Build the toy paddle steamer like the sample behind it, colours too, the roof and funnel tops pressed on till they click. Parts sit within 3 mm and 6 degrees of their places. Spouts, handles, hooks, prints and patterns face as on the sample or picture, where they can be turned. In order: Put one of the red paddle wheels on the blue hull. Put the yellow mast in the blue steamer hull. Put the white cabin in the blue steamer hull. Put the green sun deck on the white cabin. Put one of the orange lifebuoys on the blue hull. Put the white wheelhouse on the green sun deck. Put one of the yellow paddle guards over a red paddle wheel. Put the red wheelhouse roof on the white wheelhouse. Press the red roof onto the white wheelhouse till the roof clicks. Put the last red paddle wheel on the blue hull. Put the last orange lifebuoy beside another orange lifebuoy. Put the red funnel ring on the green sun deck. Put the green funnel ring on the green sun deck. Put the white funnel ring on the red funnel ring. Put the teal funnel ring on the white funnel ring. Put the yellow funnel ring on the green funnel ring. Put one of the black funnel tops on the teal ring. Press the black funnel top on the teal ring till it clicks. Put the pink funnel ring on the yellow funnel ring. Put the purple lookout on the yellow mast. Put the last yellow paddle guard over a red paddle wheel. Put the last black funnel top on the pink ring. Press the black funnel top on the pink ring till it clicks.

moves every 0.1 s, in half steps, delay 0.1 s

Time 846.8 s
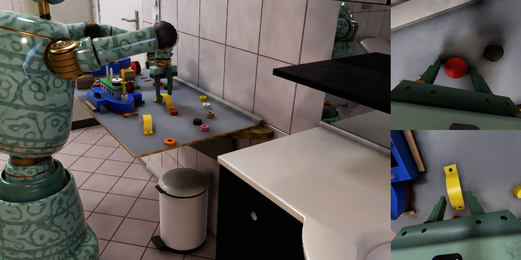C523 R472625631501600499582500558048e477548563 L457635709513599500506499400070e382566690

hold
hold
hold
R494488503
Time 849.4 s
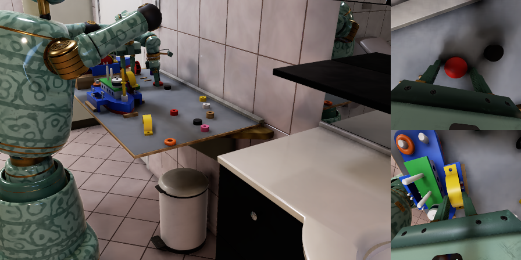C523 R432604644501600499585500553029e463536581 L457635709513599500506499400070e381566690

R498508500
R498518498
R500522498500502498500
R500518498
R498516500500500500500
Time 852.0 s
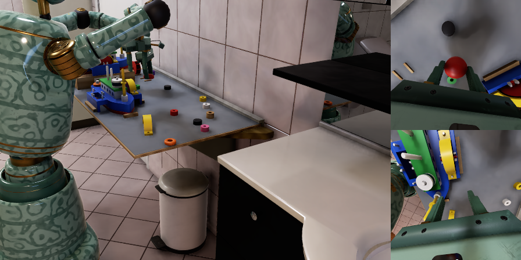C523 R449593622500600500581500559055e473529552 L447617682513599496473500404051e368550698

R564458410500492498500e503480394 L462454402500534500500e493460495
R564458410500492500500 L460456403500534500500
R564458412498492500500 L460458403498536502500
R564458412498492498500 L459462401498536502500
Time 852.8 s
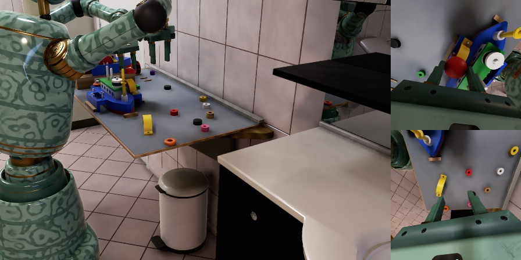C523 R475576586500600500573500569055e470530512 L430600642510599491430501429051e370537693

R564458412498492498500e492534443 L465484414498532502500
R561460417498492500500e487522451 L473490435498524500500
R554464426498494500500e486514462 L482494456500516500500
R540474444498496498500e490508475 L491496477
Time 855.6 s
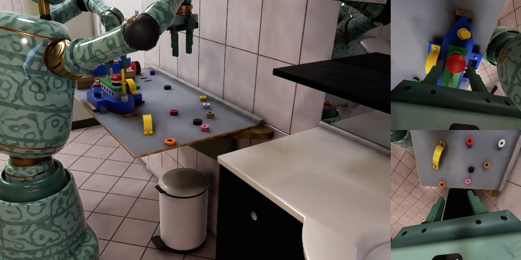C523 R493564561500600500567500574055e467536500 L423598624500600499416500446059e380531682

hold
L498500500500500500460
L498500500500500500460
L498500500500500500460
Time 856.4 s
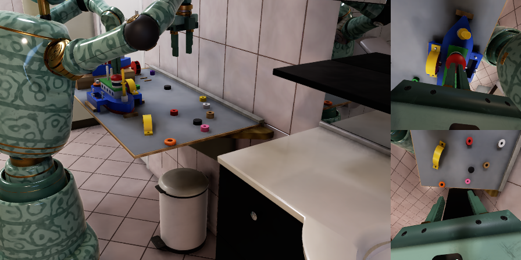C523 R493564561500600500567500574055e467536500 L423598624500600499416499446005e380531682

L498504500
L498508500
L498510500
L500508500
L500506500
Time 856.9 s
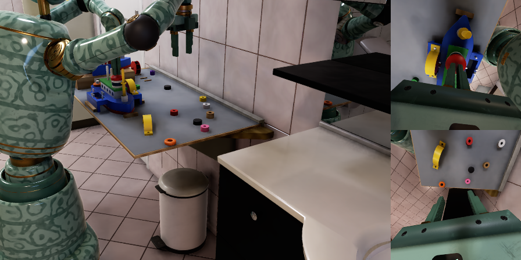C523 R493564561500600500567500574055e467536499 L423600624500600499416499446005e380532682

hold
hold
hold
L500510500
L500516500
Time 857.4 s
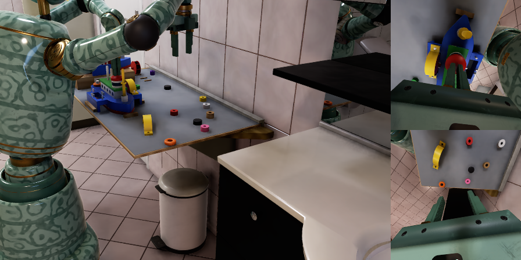C523 R493564561500600500567500574055e467536500 L423600624500600499416499446005e380532682

L500522500
L500526500
L500530500
L500532500
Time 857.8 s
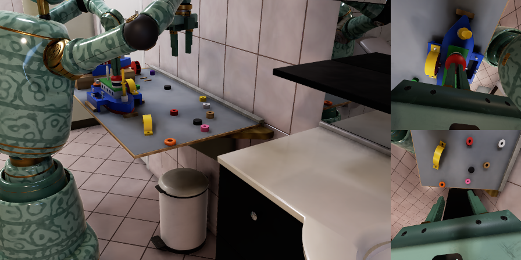C523 R492564561500600500567500574055e467536500 L423600624501600500416500446005e380532682

hold
L500530500
L500524500
L500516500
L500508500
L500504500
hold
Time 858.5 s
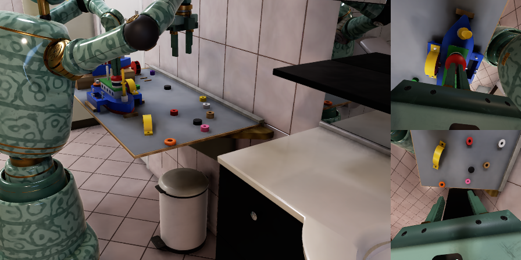C523 R493564561500600500567500574055e467536499 L423600624500600500416499446005e380532682

L500502500
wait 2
L497480505
L494458517
L485450549500496500500
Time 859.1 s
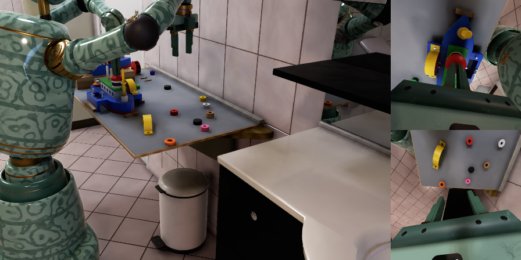C523 R493564561500600500567500574055e467536499 L422597625500600499416499446005e378530683

L473456581500494500500
L466464598500492500500
L464468602500492500500
L464470604502492500500
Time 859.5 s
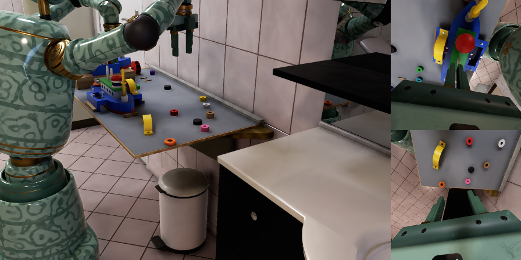C523 R493564562500600500567500574055e467536500 L417588642500600499418500442005e362527693

L463470606502492502500
L463468606502492502500
L464468604502492502500
L464470604502492502500
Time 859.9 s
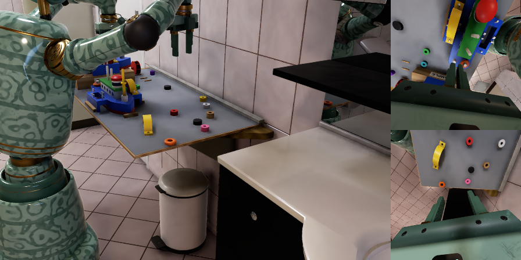C523 R493564562500600500567500574055e467536499 L410582664500600499422500438005e344527699

L465470606500492500500e428496508
L465470606500492500500
L465468606502492502500
L465468606502492502500
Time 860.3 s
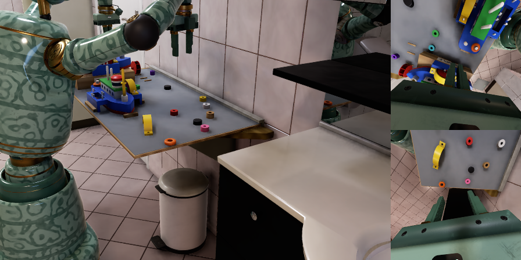C523 R492564561500600500567500574055e467536499 L402576686501600499425500434005e330527701

L465468608502492502500
L465468608502492502500e474510504
L465470606502492502500e483516507
L468472600502494500500e488510504
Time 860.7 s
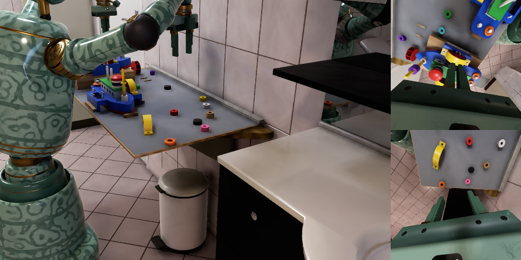C523 R493564561500600500567500574055e467536499 L395569708500600499429499429005e324529701

L470474589502494500500e498496498
L475478566502494502500e501492496
L484486545
L493494523
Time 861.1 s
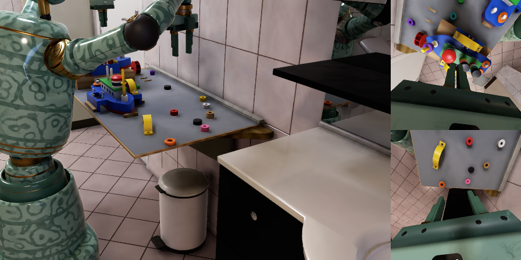C523 R493564562500600500567500574055e467536499 L390564724501600499432500427005e323528701

L497498508
hold
hold
B500501499
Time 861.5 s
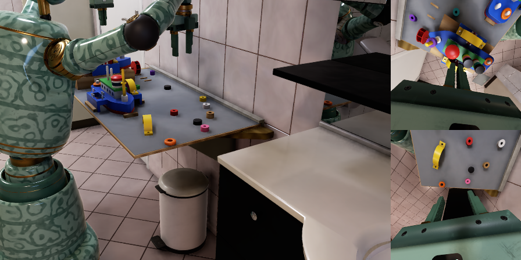C523 R493564562500600500567500574055e467536499 L389564726500600500432500427005e324528701

B500507494
B500519485
B500532475
B500543465
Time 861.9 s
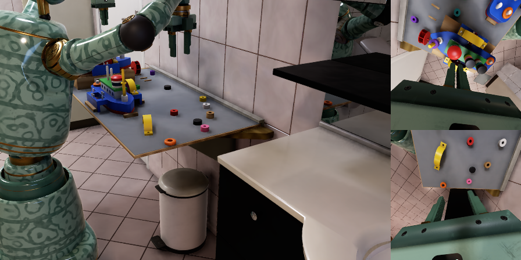C523 R488565561500600500570500572055e460536500 L391564730500600500429500429005e325528707

L496500503 B501551459
B501556455
B501556455
B501553457
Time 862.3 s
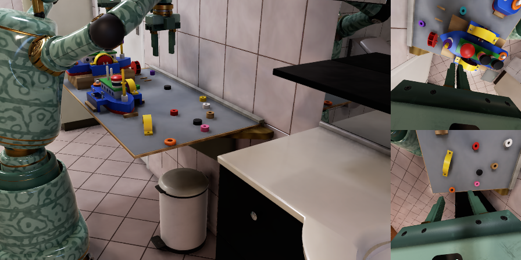C523 R473564561500600500578500562055e438536504 L398564741500600500421500439005e329528727

B501546463
B500536471
B500523481
B500510492
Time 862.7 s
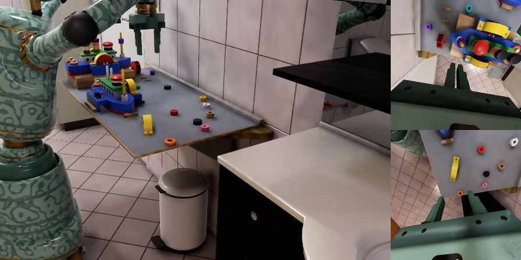C523 R462564563500600500583500555055e422536509 L404564748500600499416500446005e334528740

hold
hold
hold
hold
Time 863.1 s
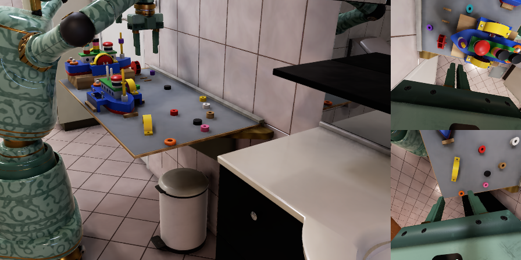C523 R462564562500600500584500555055e422536509 L404564748500600500416500446005e334528740

hold
hold
R505514491500506500504 L507516503500500500540
R510534484502514502500 L513538508
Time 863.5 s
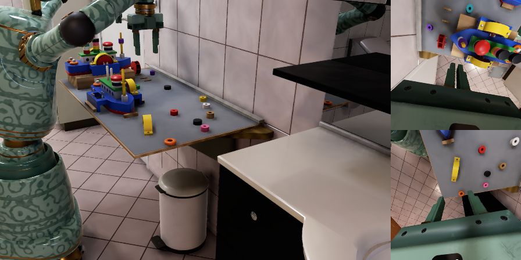C523 R463565562500600500584500554059e422537508 L405565748500600500416500446026e335529740

R519558475504522501500 L524564515
R525572466504528501500 L533580518
R529582462507532503500 L537590521
R529586462507532503500 L537592521
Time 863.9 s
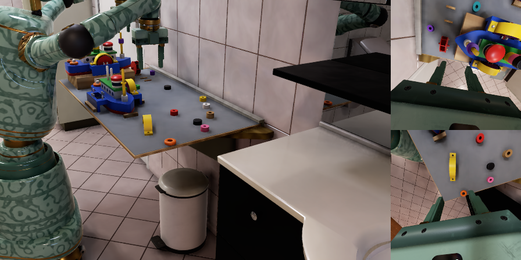C523 R468580556498600503593501537059e421546504 L411581752500600499416499446045e340536743

R529586462506534501500 L537594521
R529586462504534499500 L537594521502502498500
R531586461506534499500 L533586519
R531586461506532501500 L527574516
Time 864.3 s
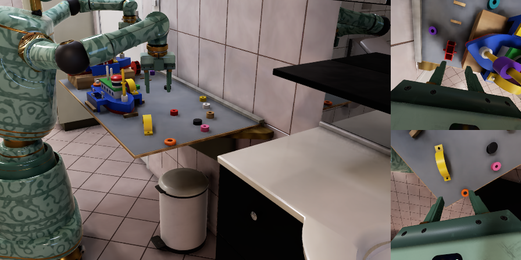C523 R474599547498600508599501513059e419556499 L419601756500600500415500447045e347545744

R531584459506532499500 L520556511
R529584462506532499500 L513538508
R527576466506530499500 L507516503
R524566468504526499500 L502504500500500500500
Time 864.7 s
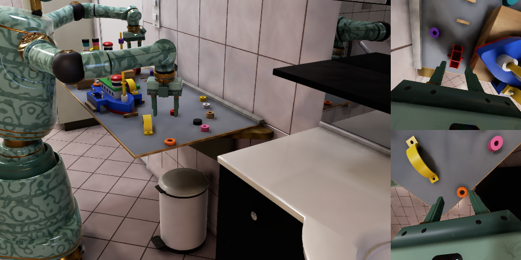C523 R480616540500599512599501490059e417561498 L422610758500600500415500447045e351550743

R517548477504520497500
R510532486502514498500 L498498500
R505514493
R502504498
